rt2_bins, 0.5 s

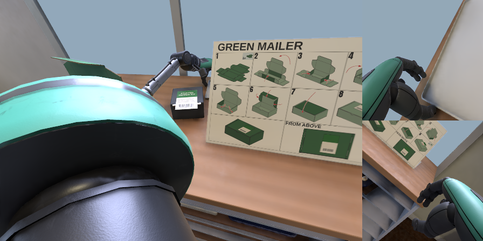R 411 -218 98, 20 27 -94, 54 77 33, 31, tips 15 24 125, 24 70 125, 6 70 125, -10 40 66, -21 39 60. L 525 664 27, 30 17 -94, -95 -6 -32, 58, tips 15 -10 125, 24 -83 125, 7 -84 126, -10 -40 66, -21 -39 60. Base. Head 62 38. Camera 99 76 422, 28 70 -66, 88 -47 -12

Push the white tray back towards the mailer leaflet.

0 128 128 128 128 128 128 172 128 128 128 128 128 128 128 128 128 128 128 128 128 128 128 152 99 128 133 128 94 99 128 128 128 128 128 128 128 128 128 128 128 128 128 128 128 128 128 128 128 128
